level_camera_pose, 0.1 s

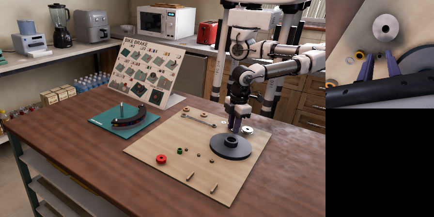R 300 512 820, 0 100 0, 32 0 -95, 27. Base. Camera 536, 1 46 89, 100 -2 0
R575628455500600500532500405027 B500500500

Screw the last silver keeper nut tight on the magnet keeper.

R575628455500600500531500405000
